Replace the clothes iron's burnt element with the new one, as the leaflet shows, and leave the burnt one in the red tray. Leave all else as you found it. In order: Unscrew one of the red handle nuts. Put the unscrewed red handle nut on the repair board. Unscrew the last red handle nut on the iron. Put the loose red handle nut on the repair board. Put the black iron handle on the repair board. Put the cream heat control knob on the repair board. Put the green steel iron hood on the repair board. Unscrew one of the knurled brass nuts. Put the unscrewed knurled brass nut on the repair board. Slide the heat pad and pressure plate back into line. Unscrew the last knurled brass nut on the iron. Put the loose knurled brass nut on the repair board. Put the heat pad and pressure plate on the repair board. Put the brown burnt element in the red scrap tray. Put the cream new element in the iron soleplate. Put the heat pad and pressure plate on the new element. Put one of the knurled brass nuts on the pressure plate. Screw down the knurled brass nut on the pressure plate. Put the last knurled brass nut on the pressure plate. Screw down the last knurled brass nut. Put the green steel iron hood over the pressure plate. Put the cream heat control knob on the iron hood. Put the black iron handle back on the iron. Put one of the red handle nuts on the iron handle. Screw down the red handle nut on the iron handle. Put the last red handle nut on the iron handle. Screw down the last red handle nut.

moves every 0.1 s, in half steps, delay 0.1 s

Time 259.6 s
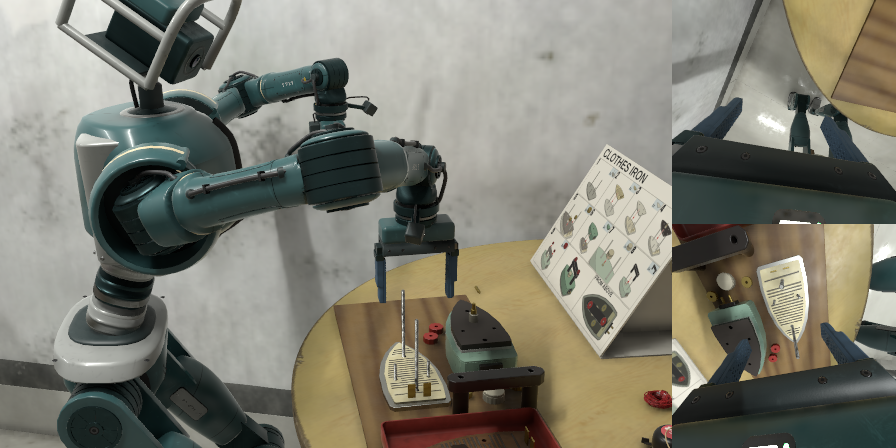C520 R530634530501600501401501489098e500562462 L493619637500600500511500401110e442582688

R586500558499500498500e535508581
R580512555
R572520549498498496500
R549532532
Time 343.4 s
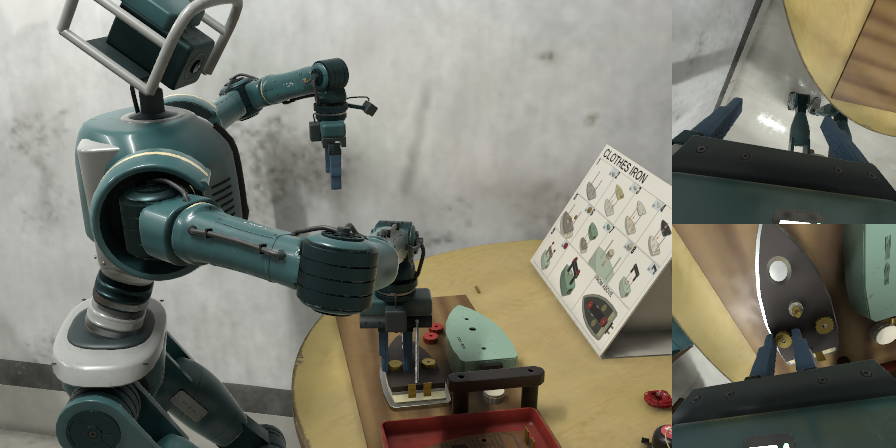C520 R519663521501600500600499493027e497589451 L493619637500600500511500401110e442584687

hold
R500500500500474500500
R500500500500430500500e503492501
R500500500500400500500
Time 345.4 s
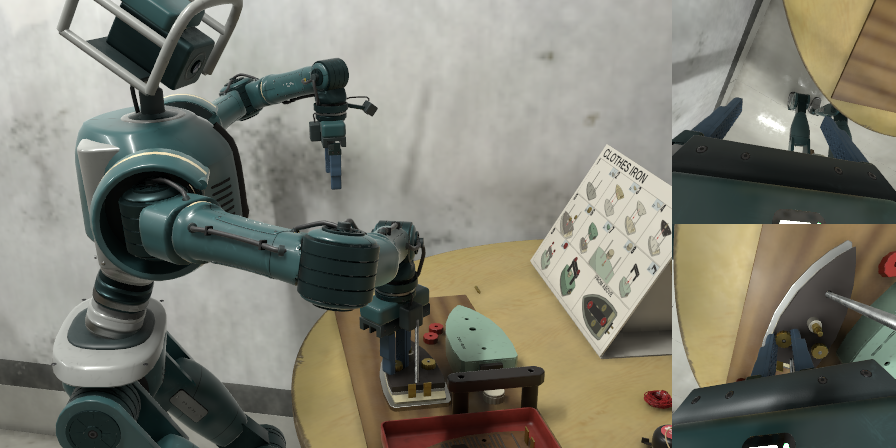C520 R519663521501600500581500559020e498588452 L493619637500600500511500401110e442584687

R500500500500610500500
R501500502500586500510
R501500502500542500508
hold
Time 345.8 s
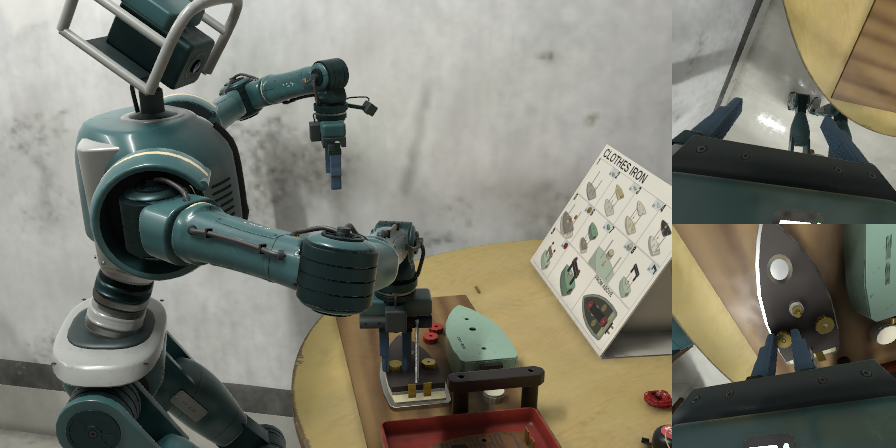C520 R519663521501600500600499493020e497589451 L493619637500600500511500401110e442584687

hold
hold
R500500500
R500500500500474500500
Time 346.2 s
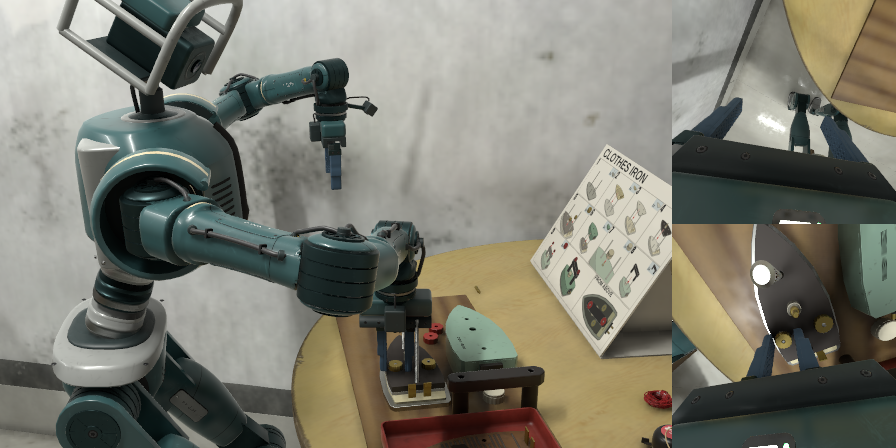C520 R519663521501600500600499492028e497589451 L493619637500600500511500401110e442584688

R500500500500430500500e503492501
R500500500500400500500
R500500500500392500500
R499500498500390500500e500494500
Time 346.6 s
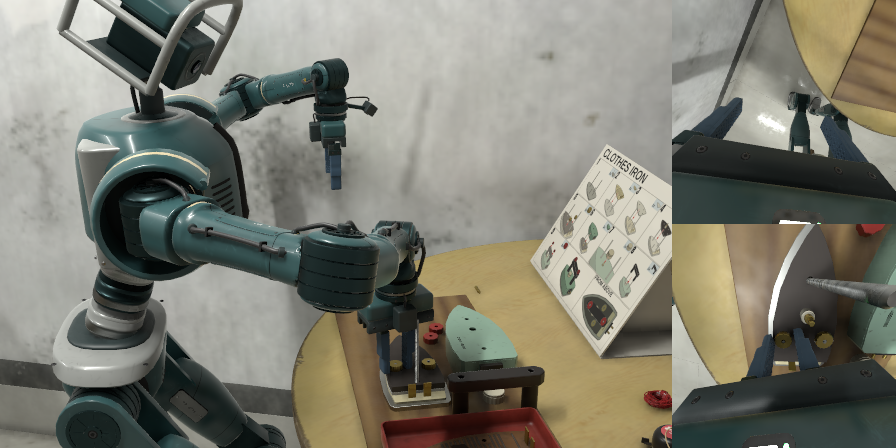C520 R519663521501600500589499545028e497588451 L493619637500600500511500401110e442584687

R500500500500390500500
R500500500500390500500
R500500500500390500500e500492500
R500500500502414499472
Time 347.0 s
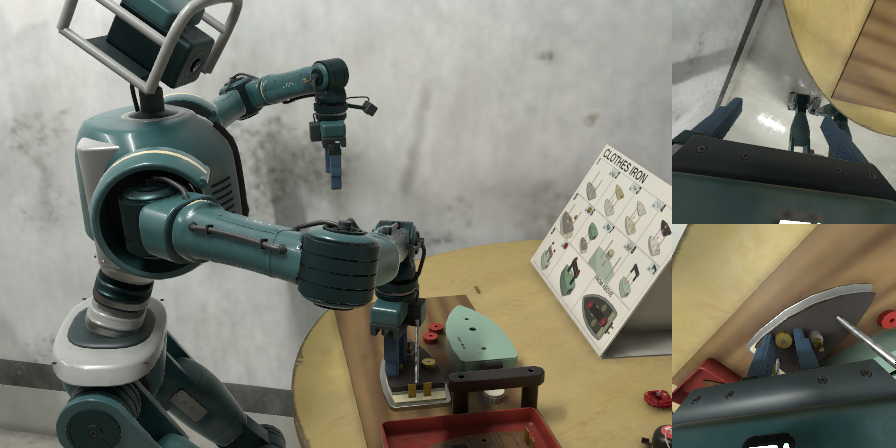C520 R519663521500600499526500596028e498588452 L493619637500600500511500401110e442583688

R500500500500458500500
hold
R500500500500500500500
R500500500500526500500
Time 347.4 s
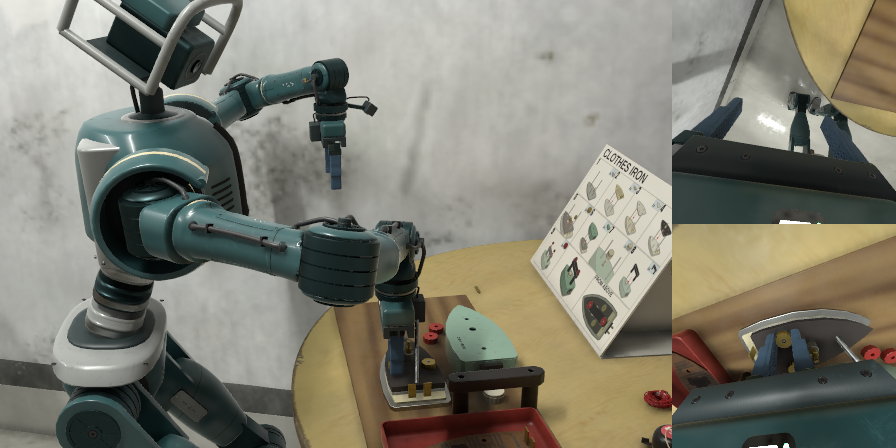C520 R519663521501600500498500600020e498587452 L493619637500600500511500401110e442584687

R500500500500570500500
R500500500500600500500e498498496
R500500500500608500500
R500500500500610500500
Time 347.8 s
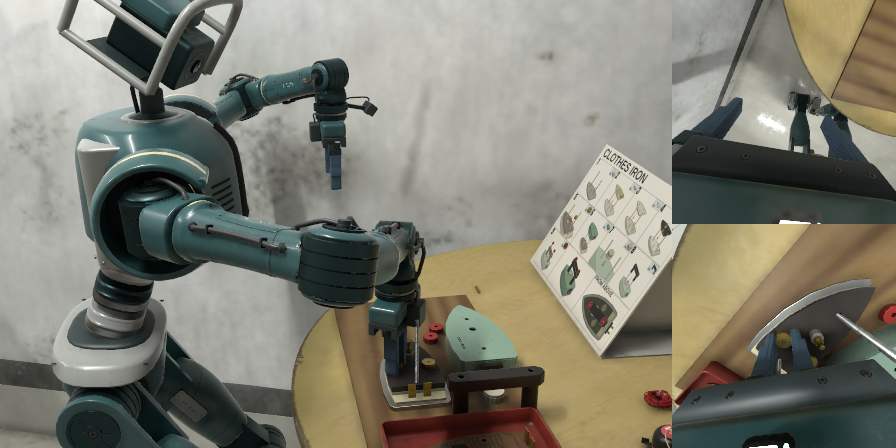C520 R519663521501600500550500586020e498587452 L493619637500600500511500401110e442584687

R500500500500610500500
R500500500500610500500e500504500
R500500500500610500500
R500500500500586500500
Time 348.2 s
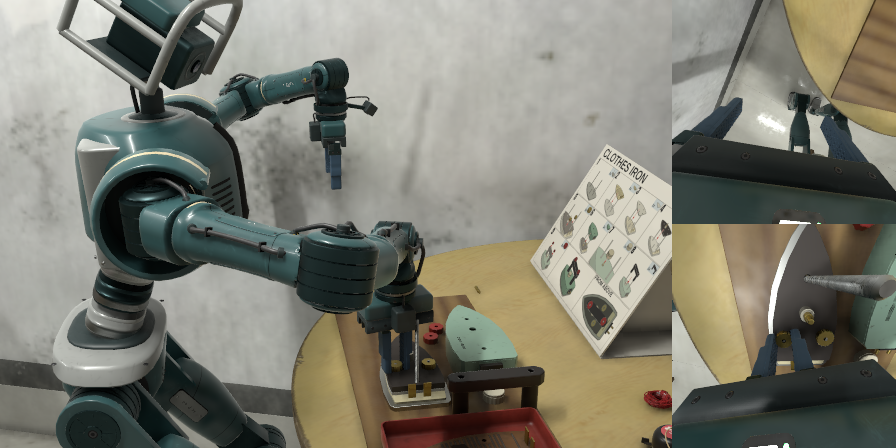C520 R519663521501600500598499521020e497588451 L493619637500600500511500401110e442584687

R502500499500542500500
hold
hold
R501500502500500500510
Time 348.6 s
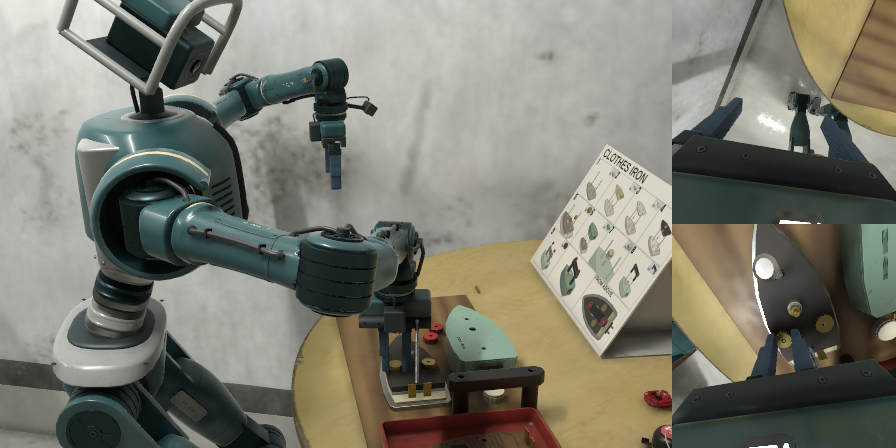C520 R519663521501600500600499492020e497589451 L493619637500600500511500401110e442584687

R501500502500500500508
hold
R500500500
R499500498500492500500
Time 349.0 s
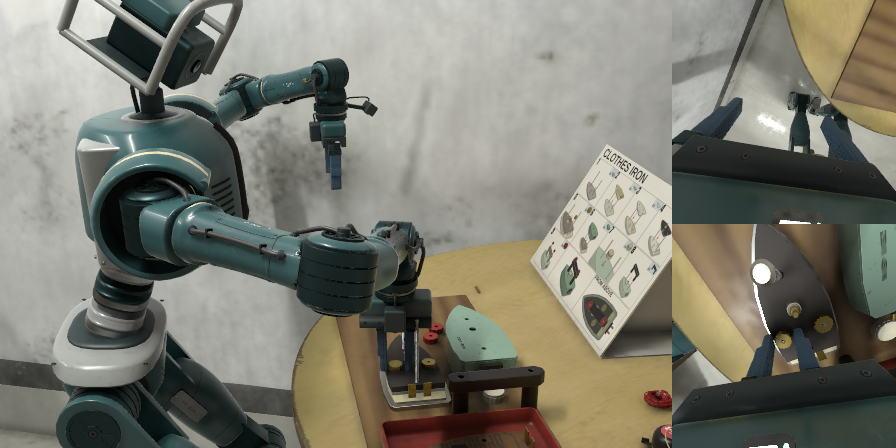C520 R519663521501600500600499492028e497589451 L493619637500600500511500401110e442584687

R499500498500454500500
R500500500500412500500e504492503
R500500500500394500500
R500500500500390500500
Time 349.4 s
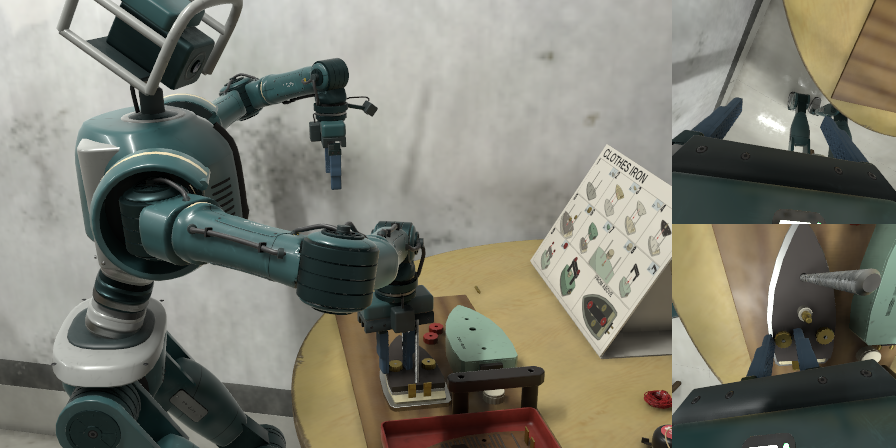C520 R519663521501600500593499536028e497588451 L493619637500600500511500401110e442584687

R500500500500388500500e501490502
R500500500500388500500
R500500500500390500500
R500500500500398500472
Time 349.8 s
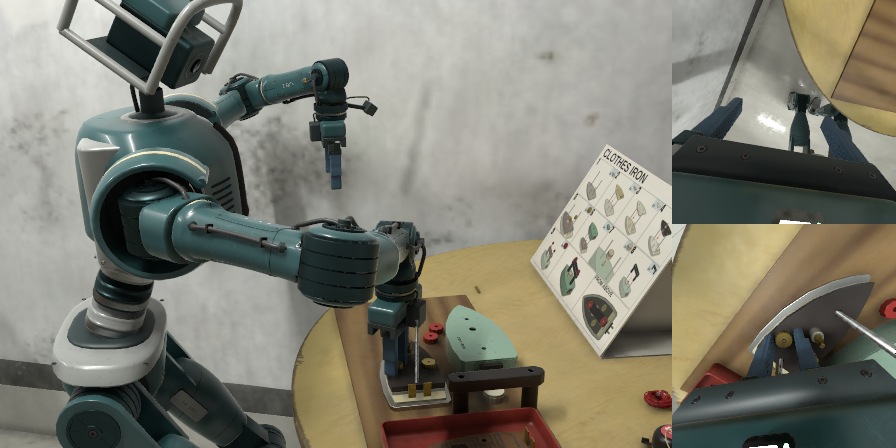C520 R519663521500600500536500593028e498587452 L493619637500600500511500401110e442584687

R500500500500436500500
hold
R500500500
R500500500500508500500
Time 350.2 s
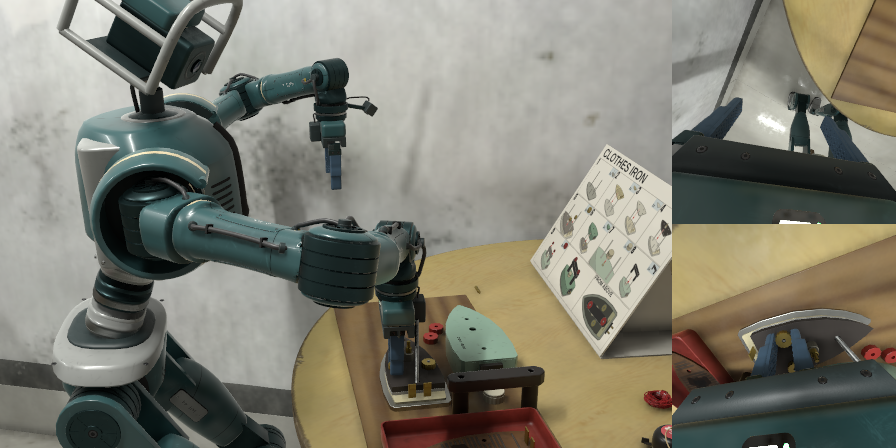C520 R519663521500600500498500600021e498587452 L493619637500600500511500401110e442584688

R500500500500546500500e499498498
R500500500500588500500
R500500500500606500500
R500500500500610500500e499504498
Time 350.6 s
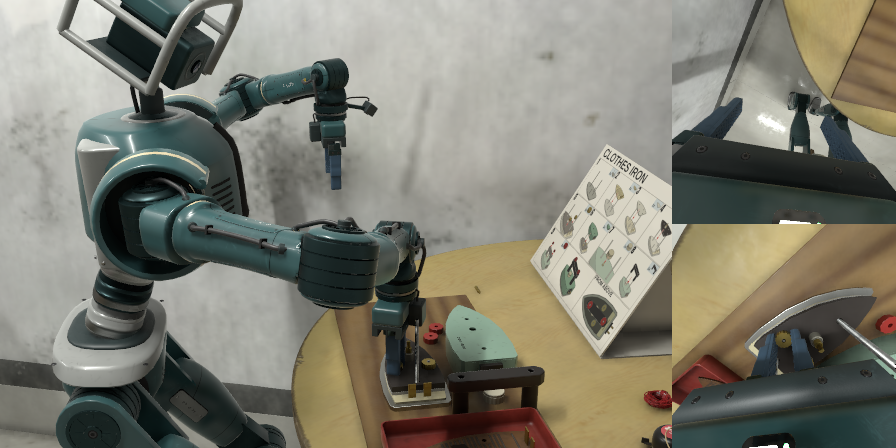C520 R519663521501600500541500591020e498587452 L493619637500600500511500401110e442584687

R500500500500610500500
R500500500500610500500e502502499
R501500502500610500500
R501500502498604501510
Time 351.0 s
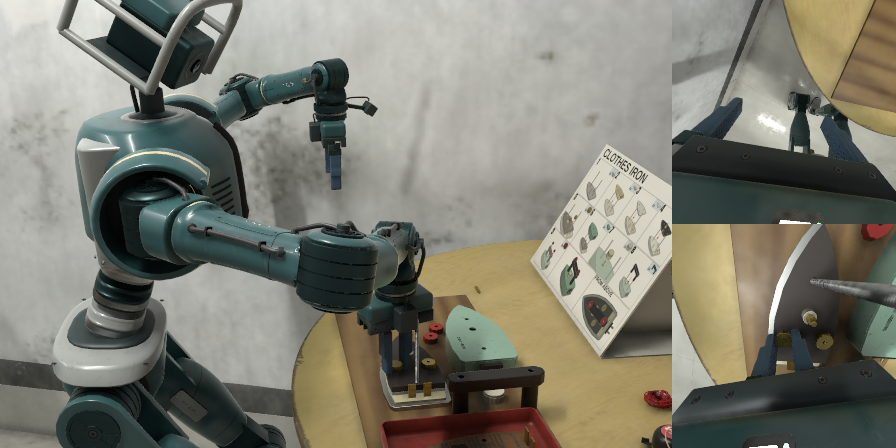C520 R519663521501600500595499531020e497588451 L493619637500600500511500401110e442584687

R501500502500564500508
R501500502500522500500
hold
R500500500500492500500
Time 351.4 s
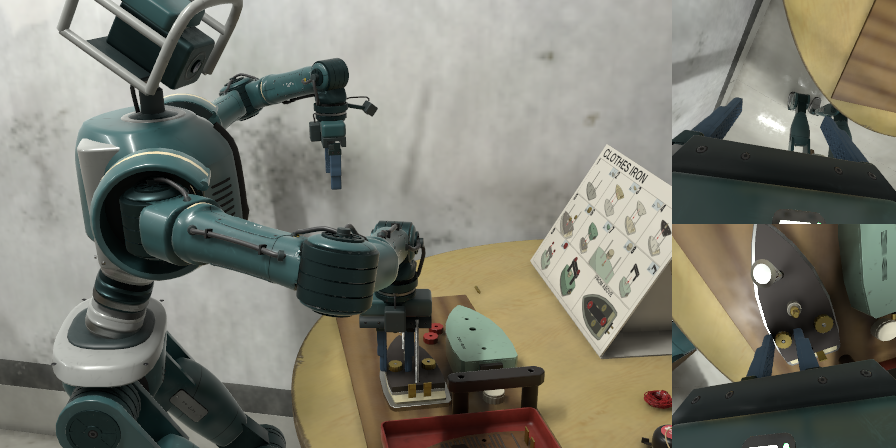C520 R519663521501600500600499492028e497589451 L493619637500600500511500401110e442584687

R500500500500454500500e503492501
R500500500500412500500
R500500500500394500500
R500500500500390500500e500492500
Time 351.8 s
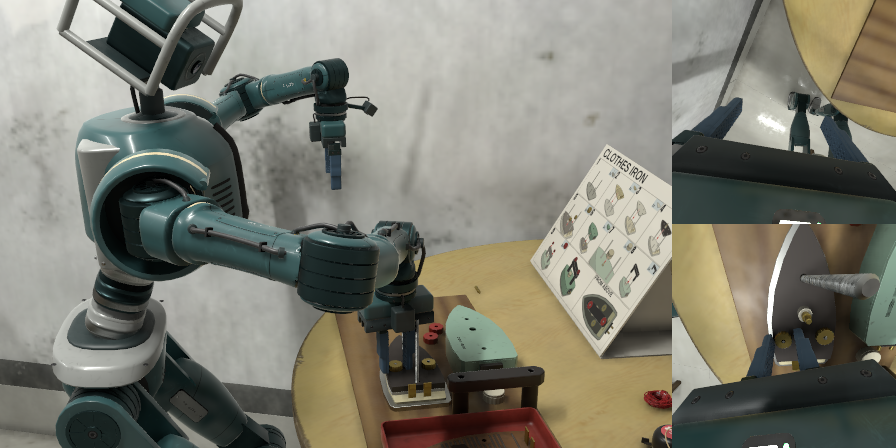C520 R519663521501600500593499536028e497588451 L493619637500600500511500401110e442584687

R500500500500390500500
R500500500500390500500
R499500498500390500500e499494498
R500500500502396499472
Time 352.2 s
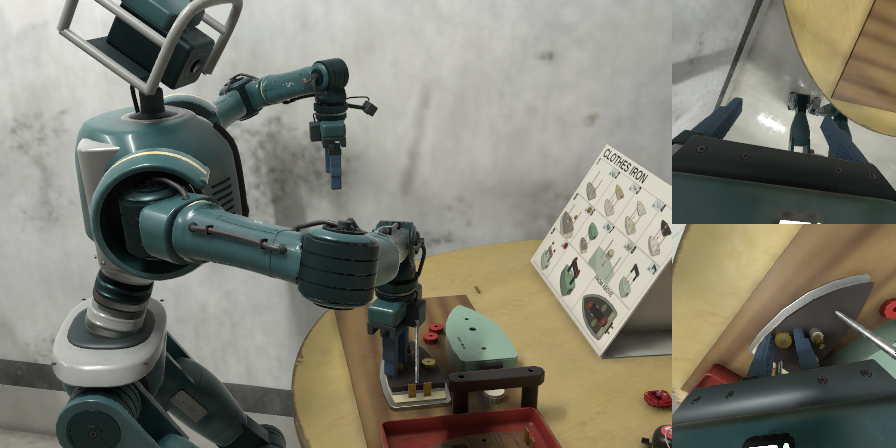C520 R519663521501600500536500593028e498587452 L493619637500600500511500401110e442584687

R500500500500436500500
R500500500500478500500
hold
R500500500500508500500
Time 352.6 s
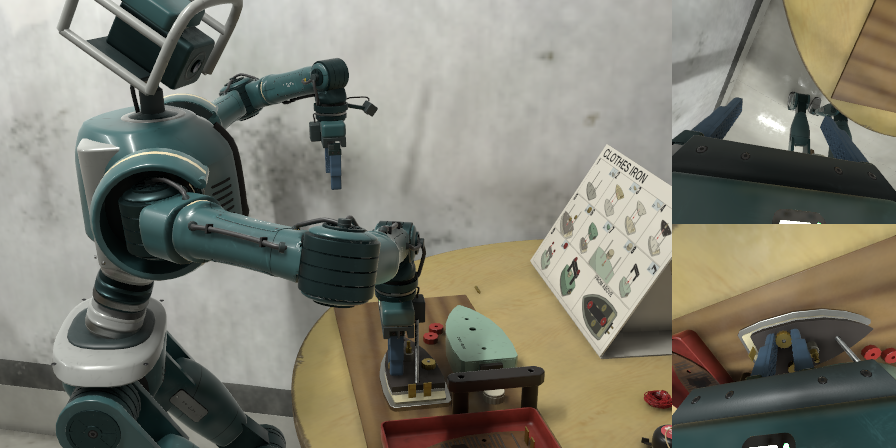C520 R519663521501600500498500600021e498587452 L493619637500600500511500401110e442584687

R500500500500546500500
R500500500500588500500e499498498
R500500500500606500500
R500500500500610500500
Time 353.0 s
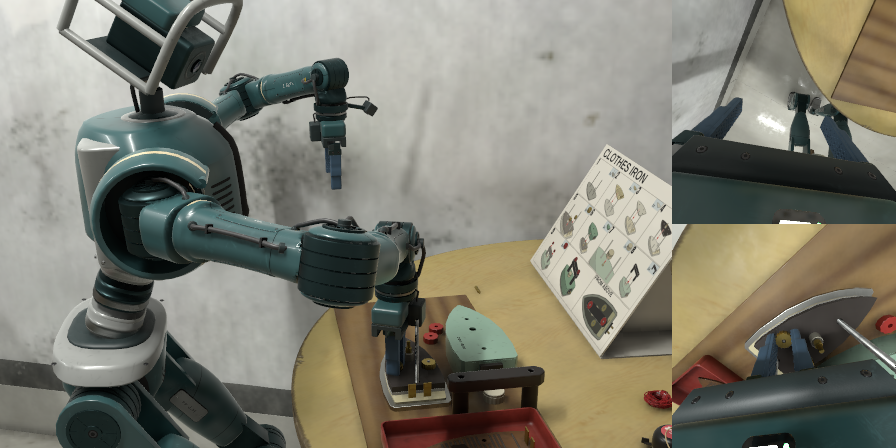C520 R519663521501600500541500591020e498587452 L493619637500600500511500401110e442584687

R500500500500610500500
R500500500500610500500e502504499
R500500500500610500500
R500500500500604500510
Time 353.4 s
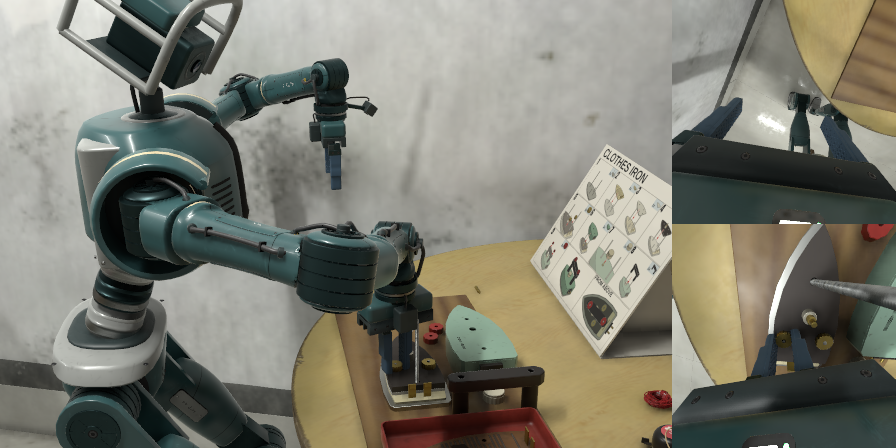C520 R519663521501600500595499531020e497588451 L493619637500600500511500401110e442584687

R500500500500566500508
hold
hold
R500500500500492500500
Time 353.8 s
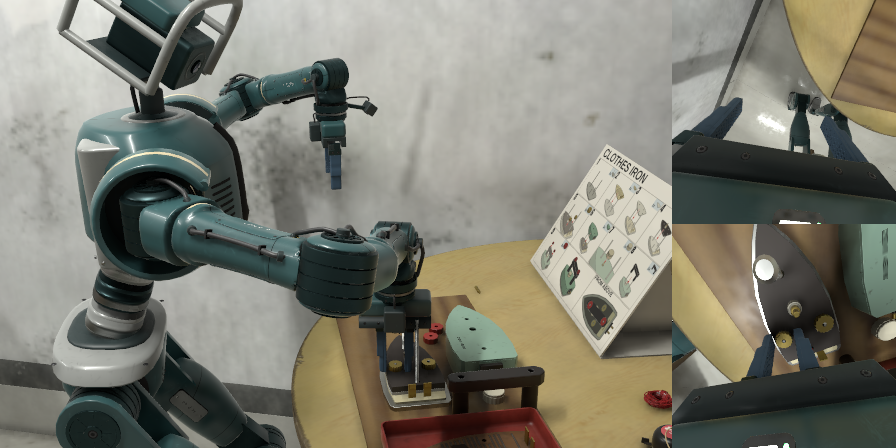C520 R519663521501600500600499492028e497589451 L493619637500600500511500401110e442584687

R500500500500454500500e504490503
R500500500500412500500
R500500500500394500500
R500500500500390500500
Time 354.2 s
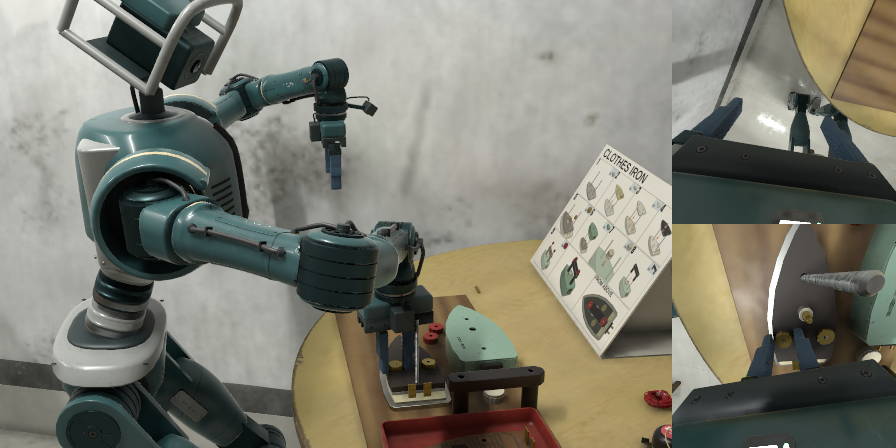C520 R519663521501600500593499536028e497588451 L493619637500600500511500401110e442584687

R502500499500390500500e501492502
R500500500500390500500
R501500502500390500500
R500500500500396500472
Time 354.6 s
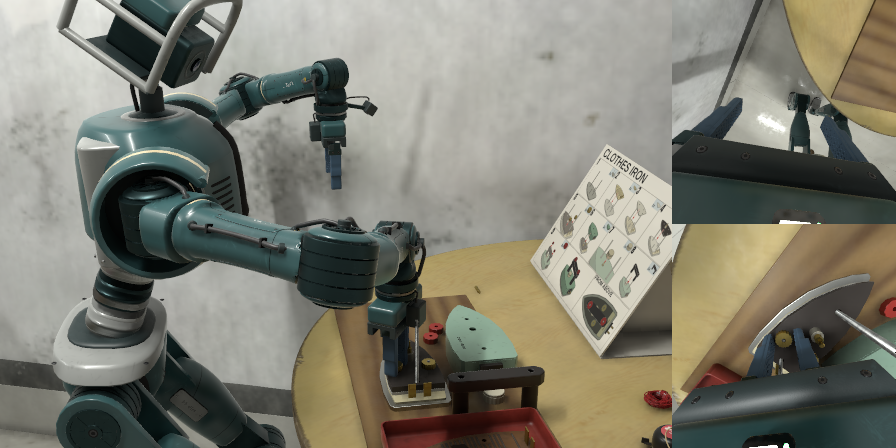C520 R519663521501600500536500593028e498587452 L493619637500600500511500401110e442583688

R500500500500436500500e501492502
R500500500500478500500
hold
R500500500500508500500
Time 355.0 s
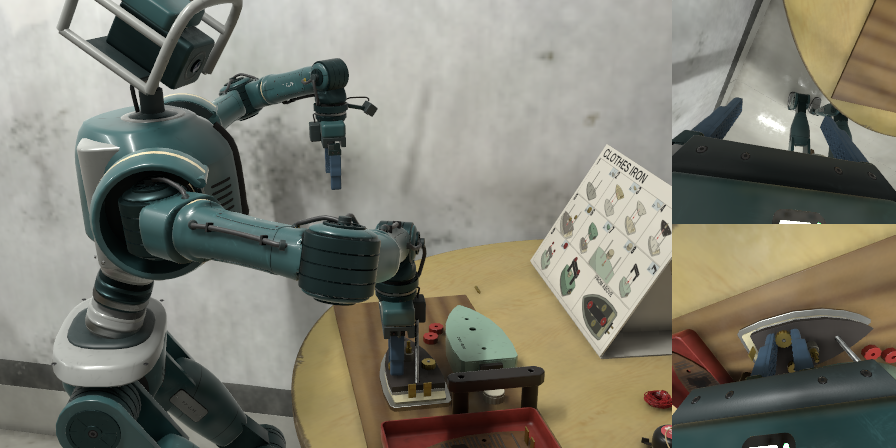C520 R519663521500600500498500600021e498586452 L493619637500600500511500401110e442584687

R500500500500546500500
R500500500500588500500
R500500500500606500500
R500500500500610500500e498502501
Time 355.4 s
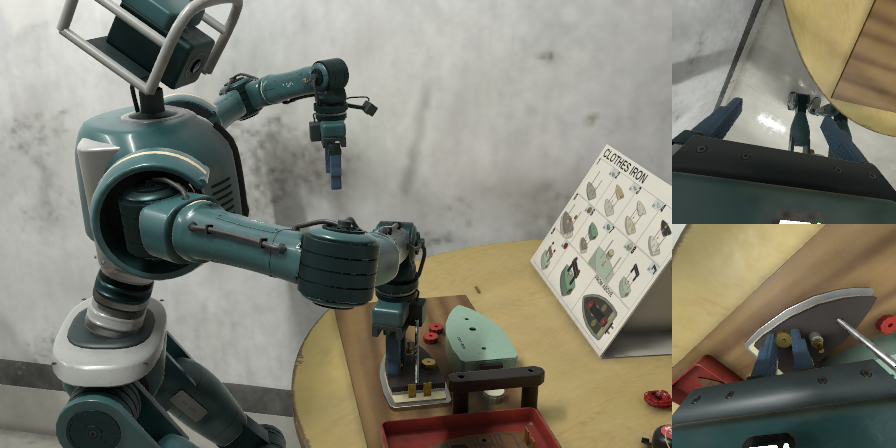C520 R519663521501600500541500591020e498587452 L493619637500600500511500401110e442584687

R500500500500612500500
R500500500500610500500
R501500502500610500500e501506502
R501500502500604500500
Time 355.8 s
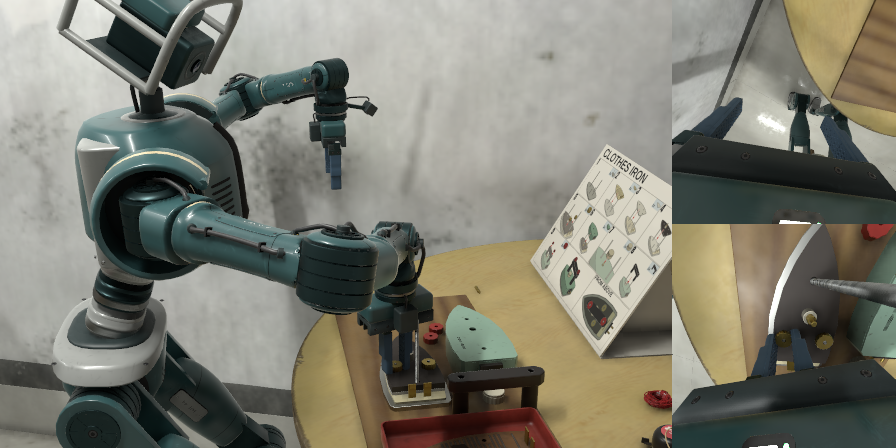C520 R519663520501600500595499531020e497588451 L493619637500600500511500401110e442584687

R501500502500564500500
R501500502500522500500
hold
hold
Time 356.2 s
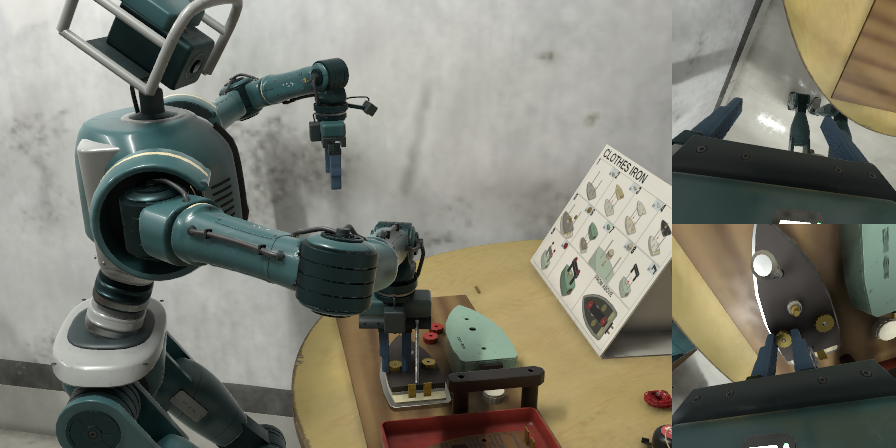C520 R519663520501600500600499492020e497589451 L493619637500600500511500401110e442584687

R501500502500500500510
R501500502500500500508
hold
hold
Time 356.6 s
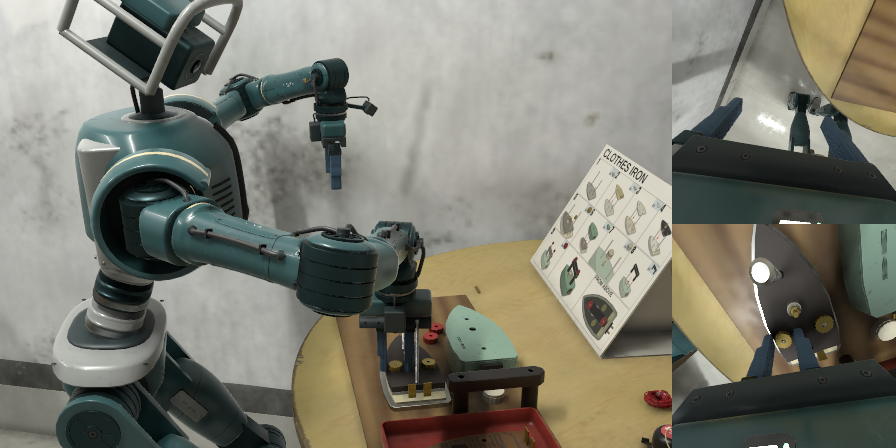C520 R519663521501600500600499492028e497589451 L493619637500600500511500401110e442584687

R500500500500492500500
R500500500500454500500
R500500500500412500500e504492503
R500500500500392500500
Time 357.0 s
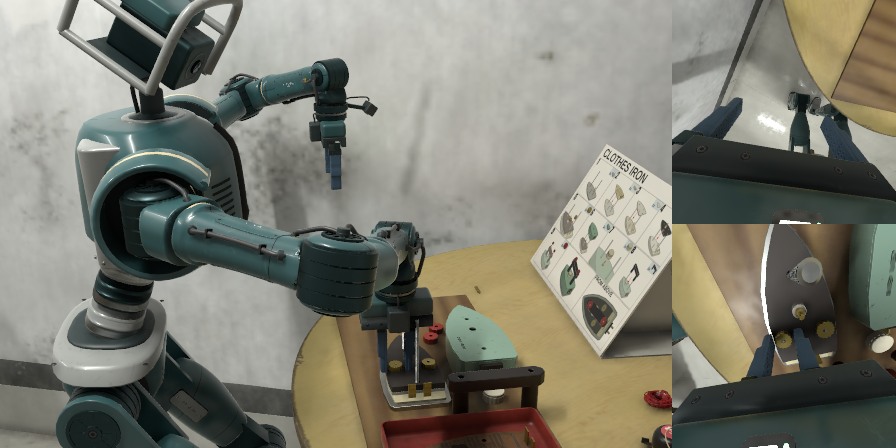C520 R519663521501600500599499516028e497589451 L493619637500600500511500401110e442584687

R500500500500390500500
R500500500500390500500e500492500
R500500500500388500500
R500500500500390500500
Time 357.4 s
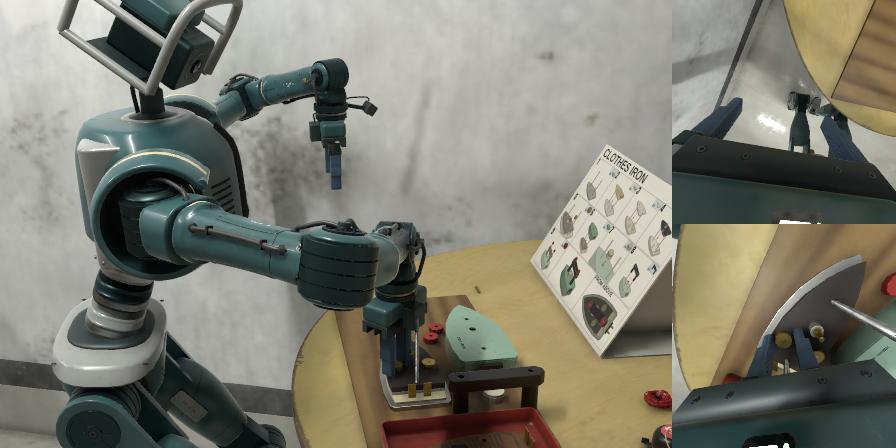C520 R519663521501600500555500584028e498588452 L493619637500600500511500401110e442584687

R500500500500398500472e502492504
R500500500502436499500
R500500500502476499500
hold
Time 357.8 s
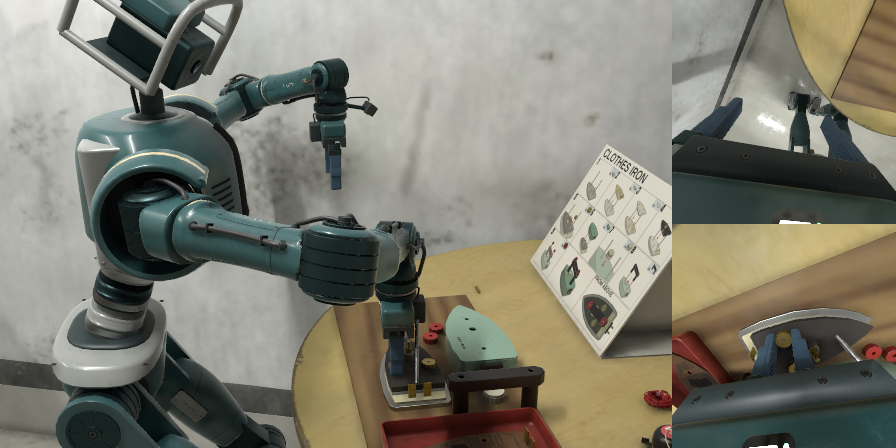C520 R519663521501600500498500600021e498586452 L493619637500600500511500401110e442584687

R500500500500508500500
R500500500500548500500
R500500500500588500500
R500500500500606500500
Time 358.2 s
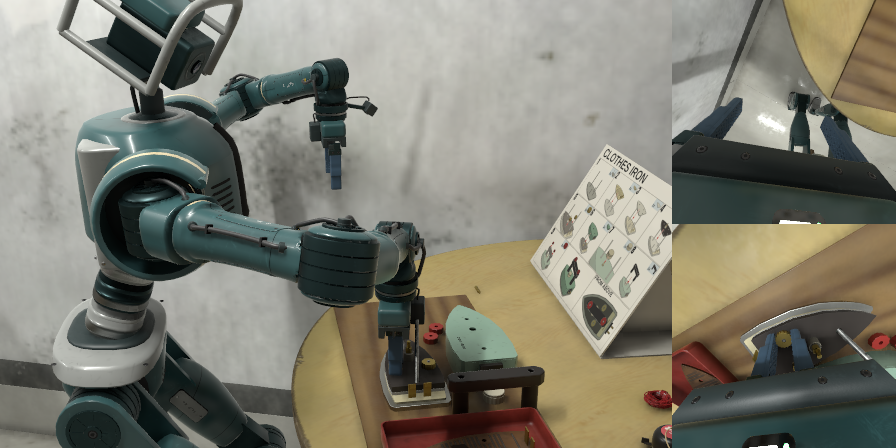C520 R519663521501600500522500598020e498587452 L493619637500600500511500401110e442584687

R500500500500610500500e500502500
R500500500498612501500
R500500500498610501500
R500500500500610500500e500504500
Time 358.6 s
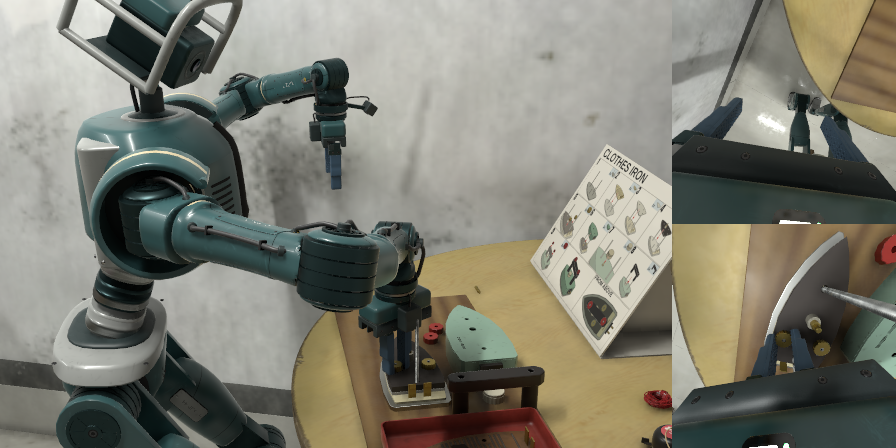C520 R519663521501600500587499550020e497588451 L493619637500600500511500401110e442583687

R501500502500604500510
R501500502500564500508
R500500500501522502500
hold
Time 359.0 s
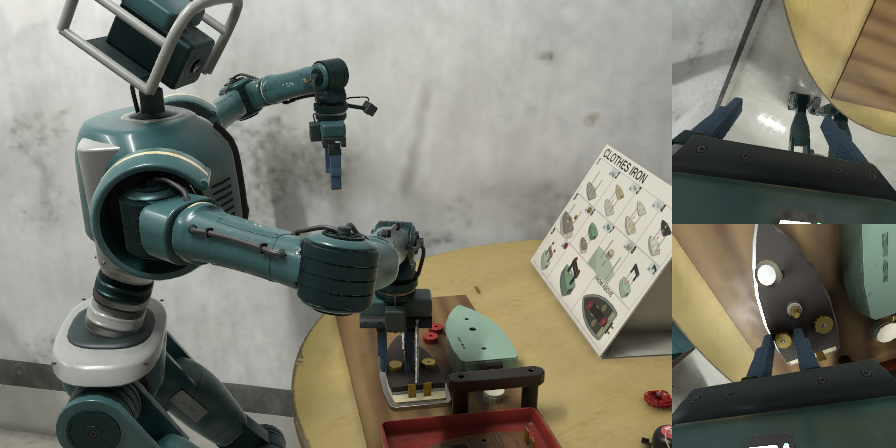C520 R519663521501600499600499493028e497589451 L493619637500600500511500401110e442584688

R500500500500492500500
R500502500500454500500
R500500500500412500500e503492501
R500500500500394500500
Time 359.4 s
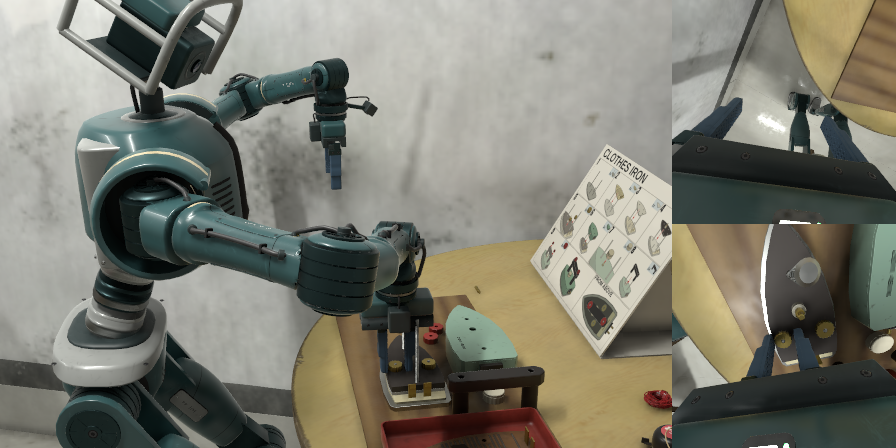C520 R519663521500600500599500516028e497589451 L493619637500600500511500401110e442584688

R500500500500390500500
R500500500502388499500e499494503
R500500500502390499500
R500500500500390500500
